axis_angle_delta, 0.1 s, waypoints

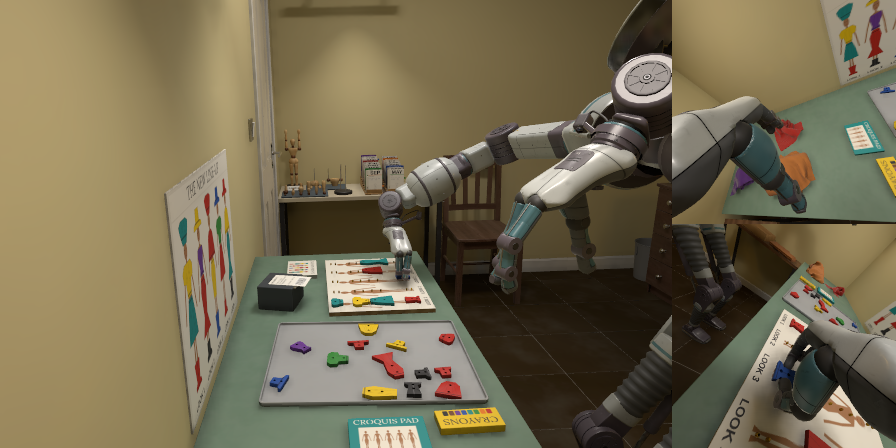R 557 -522 22, 0 4 -100, -2 100 4, 8, tips 24 38 133, 26 78 135, 9 55 82. L 498 416 403, 2 1 -100, -94 -35 -3, 119, tips 22 14 152, 30 -130 154, 6 -130 154. Base. Camera 783 1053 645, -1 -96 -26, -100 1 -2

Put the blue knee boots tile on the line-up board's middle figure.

right position: 0.0 0.0 -0.7; rotation: -0.03 -0.02 -1.00 0.5; gripper: 0.0; thumb: 0.0 0.3 -0.1; index: 0.1 -0.3 -0.1; middle: 0.0 0.0 0.0
left position: 0.0 0.0 0.0
base: 0.0 0.0 0.0
